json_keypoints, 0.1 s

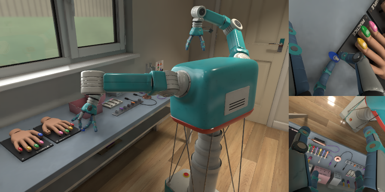R 329 -186 372, 0 0 -100, 0 100 0, 126, tips 0 -73 123, 72 0 123, 0 72 123, -72 0 123. L 368 579 19, -19 54 -82, -27 77 58, 15, tips 0 14 123, 96 0 109, 0 -14 123, -92 0 112. Base. Camera -557 834 560, 76 -53 -37, -57 -82 0
{"right": {"points": [328.2, -185.8, 492.3, 328.5, -258.7, 372.3, 328.7, -112.6, 372.4], "thumb": [0.0, -72.6, 123.2], "index": [72.4, 0.0, 123.3], "middle": [0.0, 72.4, 123.3], "ring": [-72.4, 0.0, 123.3]}, "left": {"points": [390.8, 513.9, 117.0, 363.9, 592.5, 28.8, 373.1, 565.8, 8.9], "thumb": [0.0, 14.0, 123.3], "index": [96.0, 0.0, 108.8], "middle": [0.0, -13.9, 123.3], "ring": [-92.0, 0.0, 112.2]}, "base": [0.0, 0.0, 0.000]}

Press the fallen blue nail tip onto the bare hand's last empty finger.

{"left": {"points": [390.4, 514.7, 116.9, 363.5, 593.4, 28.7, 372.7, 566.6, 8.7], "thumb": [0.0, 13.6, 122.7], "index": [96.3, 0.0, 108.8], "middle": [0.0, -14.6, 123.7], "ring": [-95.9, 0.0, 108.3]}}
